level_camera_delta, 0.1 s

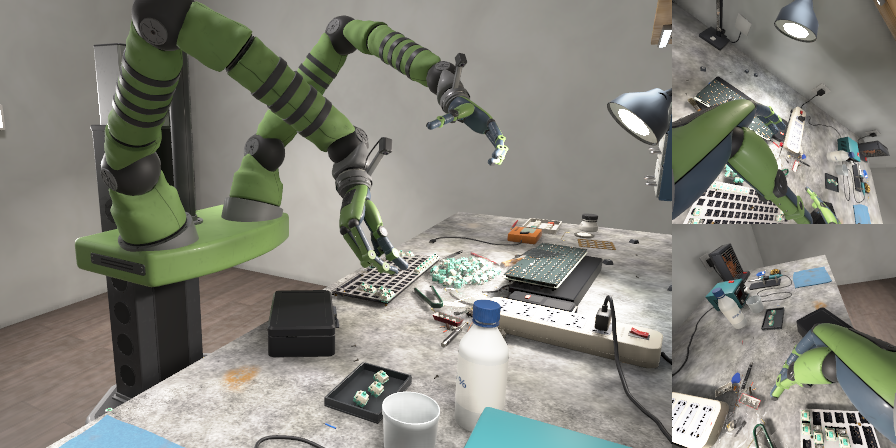R 102 256 817, 60 76 -26, -59 21 -78, 1, tips 16 29 146, 15 54 143, 6 34 81. L 251 65 1030, -43 42 -80, -87 -43 24, 118, tips 15 27 141, 23 -110 144, 6 -110 144. Camera 345, 0 22 97, 100 -1 0

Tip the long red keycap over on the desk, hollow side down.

R519519512504502500499t499499499i500500501m500499501 L500500500500500500500
